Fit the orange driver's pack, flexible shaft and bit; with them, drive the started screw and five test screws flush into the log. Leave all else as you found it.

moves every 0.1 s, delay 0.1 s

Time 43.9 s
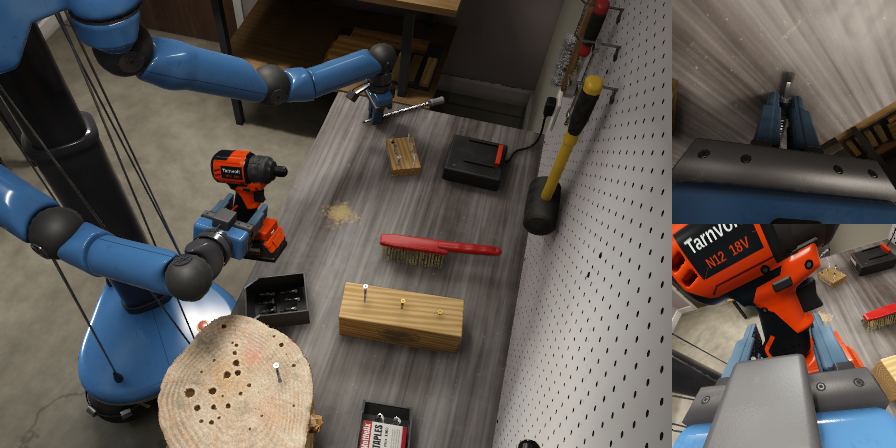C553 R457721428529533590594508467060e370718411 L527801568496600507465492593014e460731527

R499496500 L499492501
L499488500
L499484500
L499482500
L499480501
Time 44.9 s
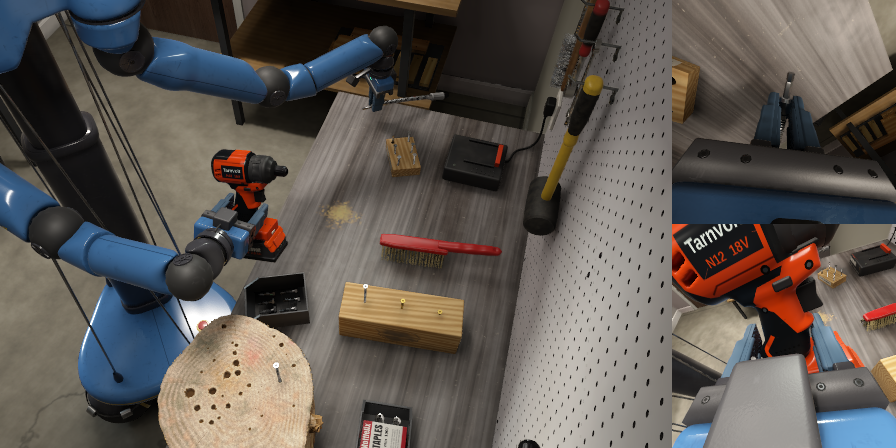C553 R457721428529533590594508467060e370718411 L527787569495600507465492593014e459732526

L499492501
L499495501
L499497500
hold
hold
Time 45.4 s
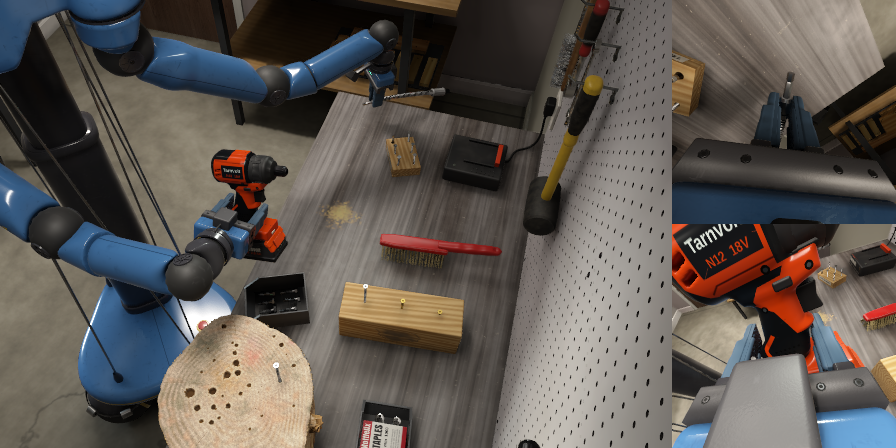C553 R457721428529533590594508467060e370718411 L527784569495600507465492593014e459732526

hold
hold
L499498501
hold
L498498501
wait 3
L501496493498501498500
R499497500 L504493485495501497500
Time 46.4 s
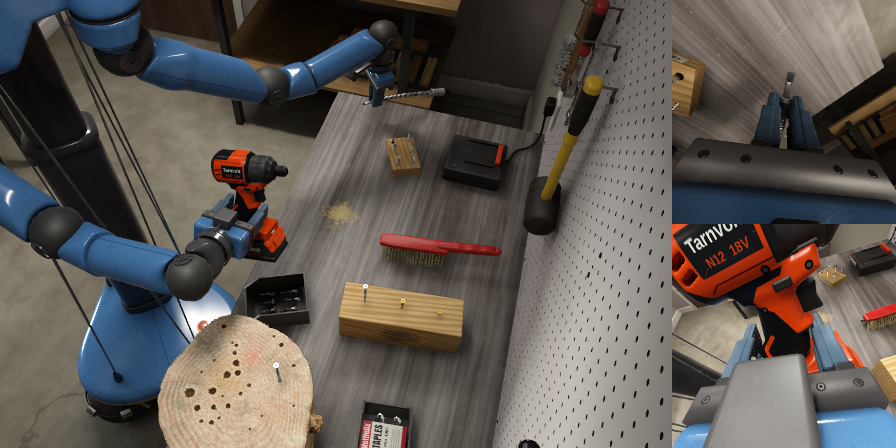C553 R457721428529533590594508467060e370718411 L527784569495600507465492593014e459732526

R499497501 L508489474492502497500
R499497501501500500500 L511484463488504496500
R500497501 L512480454485505494500
R500497501 L512479450484505493500
R500497501 L512478448484505492500
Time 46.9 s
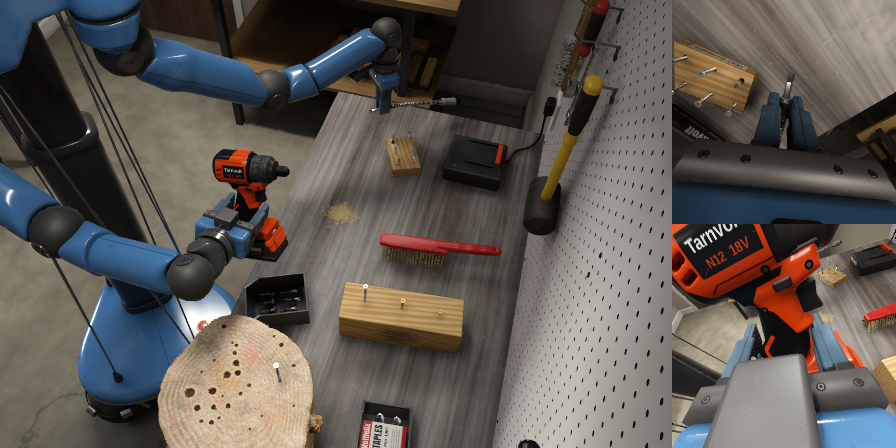C553 R457721428528533590594509467060e370717411 L531778552502599489470511595014e460733523

R500497501501500500500 L511478448483505492500
R499497501 L509477448483505492500
R499498501 L508476448483505491500
R500498501501500500500 L505476449483504491500
R500497501 L503474449483504492500
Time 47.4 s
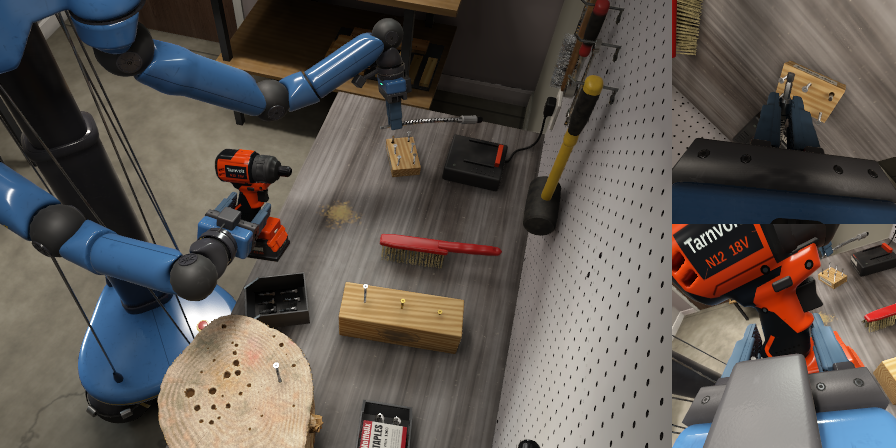C553 R458721429528532590594510467060e371716411 L538766523513590459483542589014e459736518

R500496501 L500472449483504493500
R499497501500499500500 L496471449483505494500
R499497502 L492470451483506495500
L488468452483506496500
R500497501501500500500 L485467454484507497500
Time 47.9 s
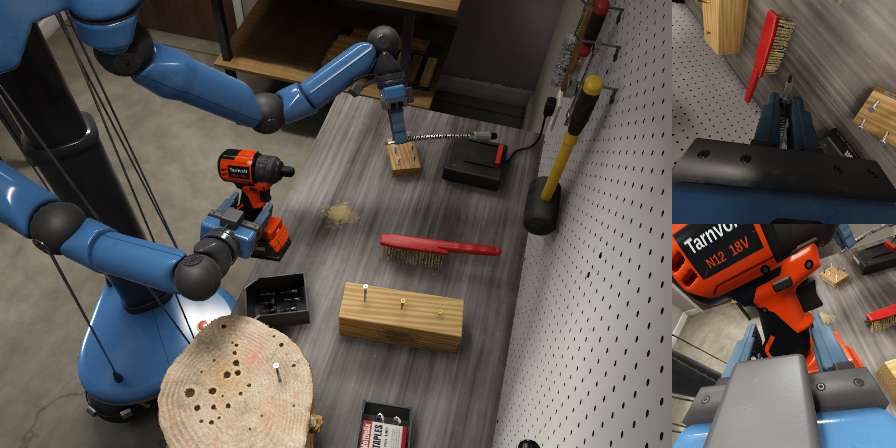C553 R459721429527532591594512468060e372715411 L537752495517572433496569573014e457741512

R500497501 L482467455484508498500
L480466456485509499500
R499497501 L477466457485510500500
R500497501501500500500 L475466459486511501500
L474466460487511501500
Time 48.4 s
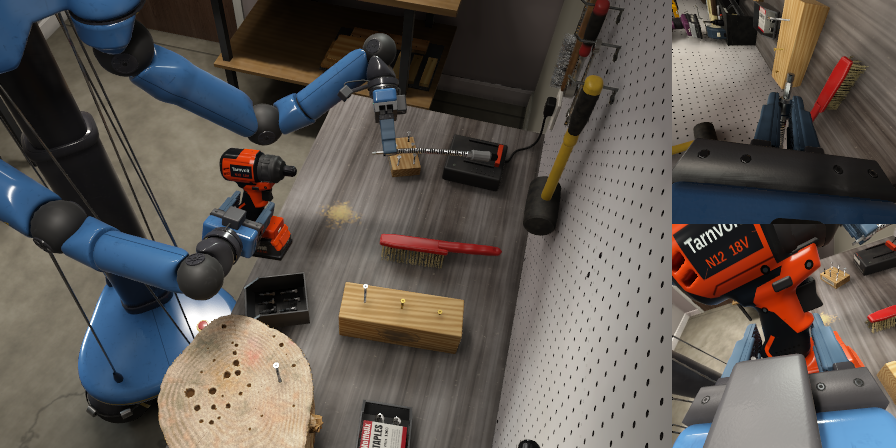C553 R460722430527532591594512468060e372714411 L527734471506550414507586550014e455744506

R500496501 L474466460488512501500
L474467460488514502500
R499497501 L476466459489515502500
R499497501501500500500 L480467459490514502500
R500497501 L483468457490514502500
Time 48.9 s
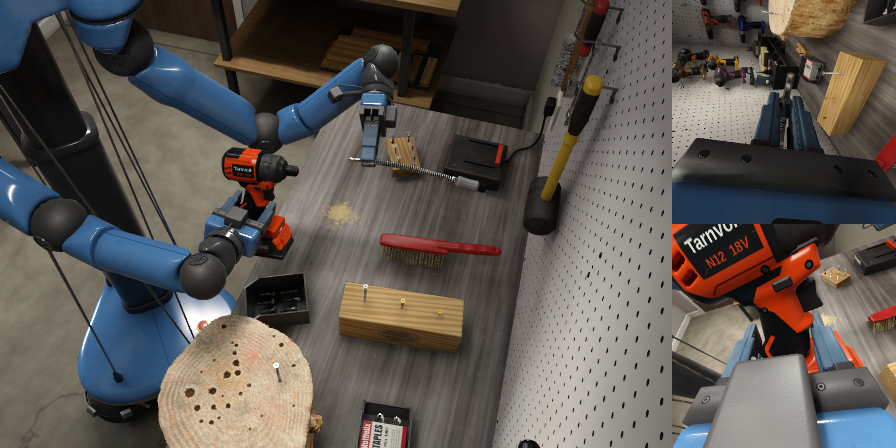C553 R460722430526531591594513468060e373713411 L514717448482530406513595528014e458743497

R500497501 L485469457489513502500
L486470458490512503500
R499497501501500500500 L486472460491511503500
L483477470492509502500
R499497501 L480484481494506501500
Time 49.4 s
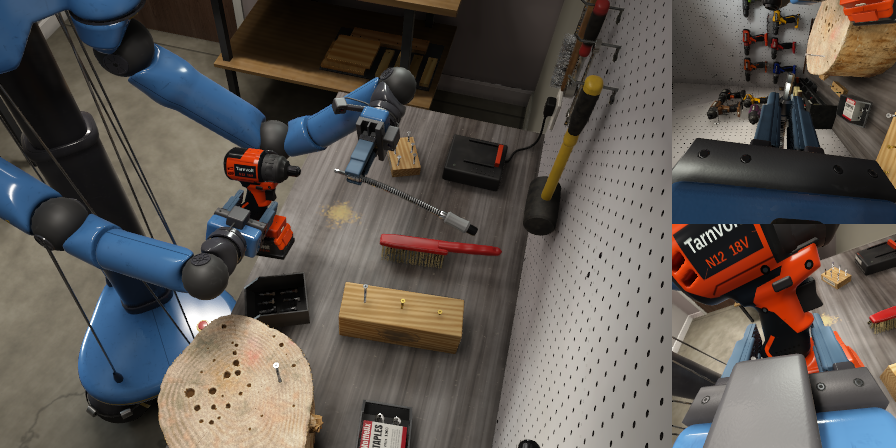C553 R461722431526531592594515469060e374712411 L506701425458512410511599508014e463737485

L478491493497503501500
L478497502
R498496501 L482499505
L487499505
hold
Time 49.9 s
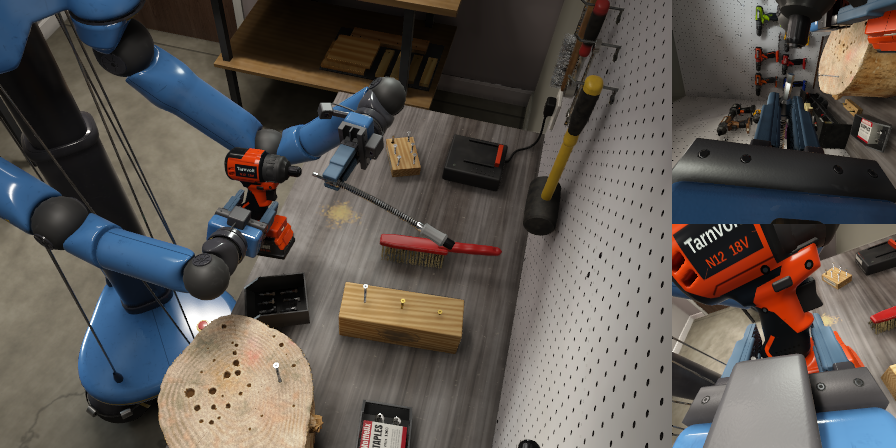C553 R461722431526531592594515469060e374711411 L496697420453507412510600502014e460740482

hold
hold
L496498502499499499500
L494498504498498499500
L494498505498497500500
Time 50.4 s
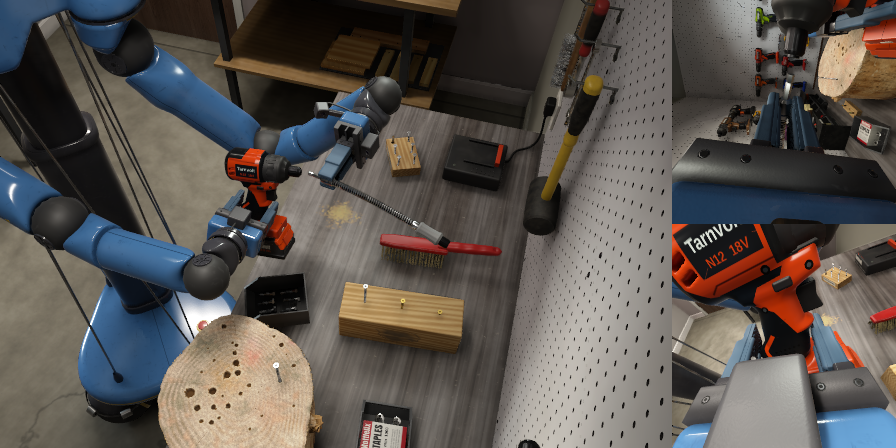C553 R461722431526531592594515469060e374711411 L495697421453506412510599502014e459742482

L494497505499497500500
L494498504
L495499502499500500500
L495499501
hold
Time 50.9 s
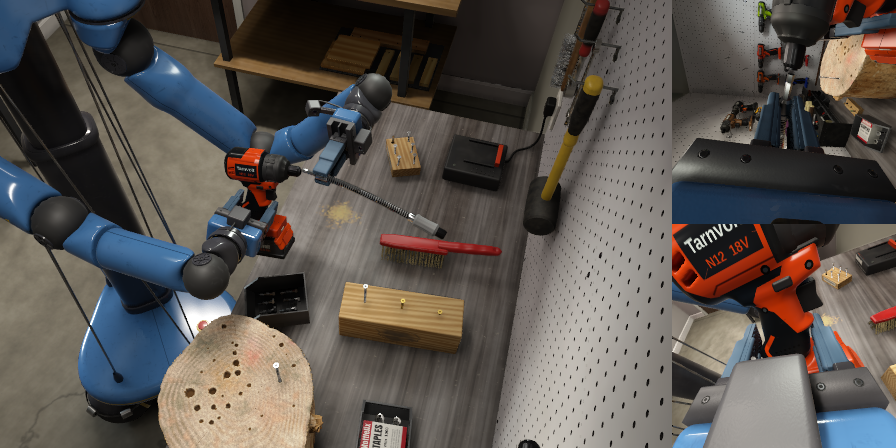C553 R461722431526531592594515469060e374711411 L492697423456505410509600501014e456744484

L496498500
L497498499
L497498498
L497498498500499499500
L498498500499494500500
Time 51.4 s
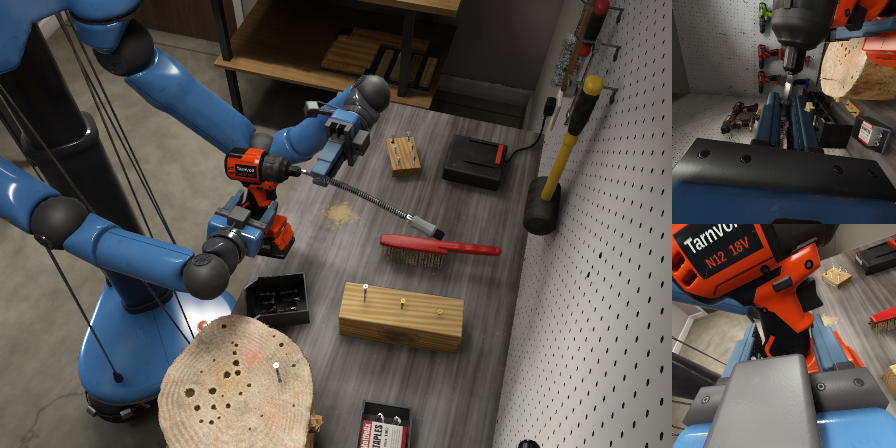C553 R461722431526531592594515469060e374711411 L491697422456504410509600500014e455745483

L499498504499489500500
L499499506499487500500
L499498506499488500500
L499498506499490501500
L499499505499492501500
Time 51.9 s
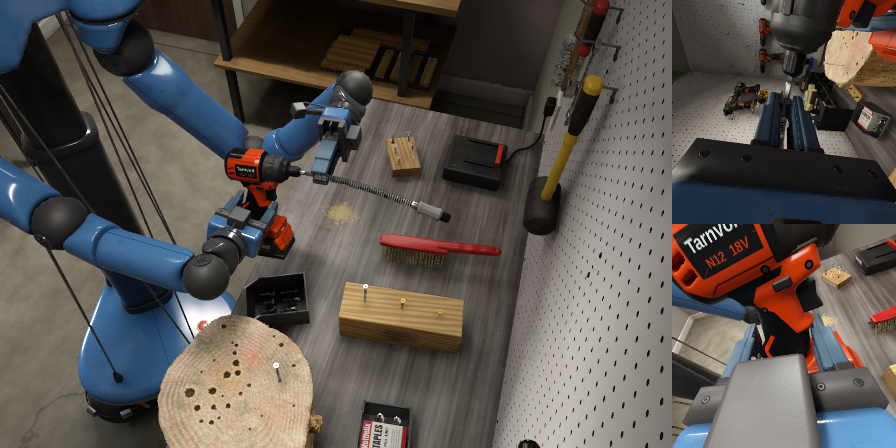C553 R461722431526530592594515469060e374711411 L492697423473504404508600501014e450750486

L497499503499495500500
L496499502
hold
hold
hold
hold
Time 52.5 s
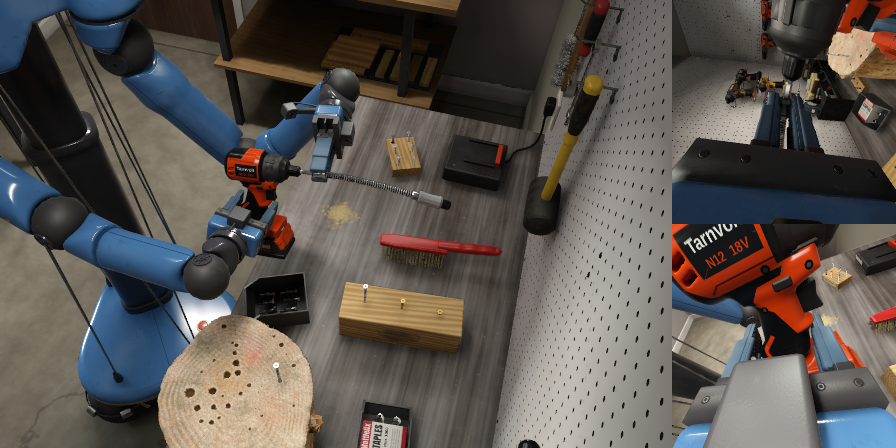C553 R461722431525531592594515469060e374711411 L491697424481503402507600501014e446752487

L497498502
hold
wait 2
L494498502
L490499503
R500497499501502501500 L489499504500501499500
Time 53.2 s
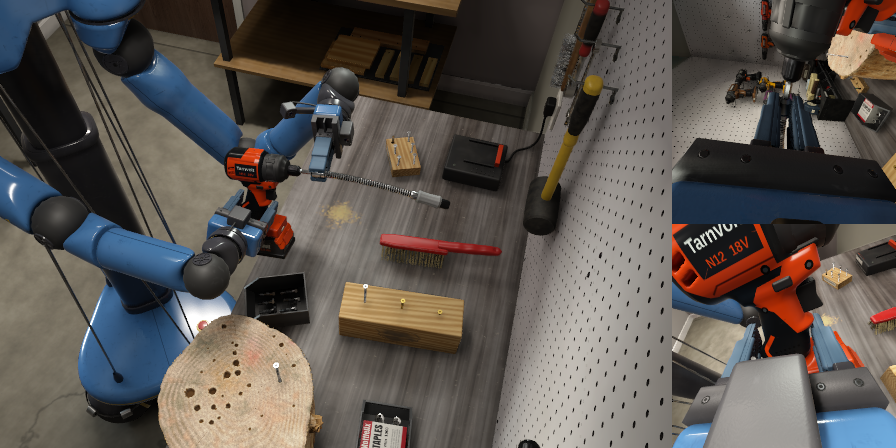C553 R461722431525531592594515469060e374711411 L491697425481503402507600501014e445752487

R501496499501503502500 L490498503500502499500
R502496498501503503500 L492498503
R504497498502504504500 L492499502500503500500
R504496498
hold
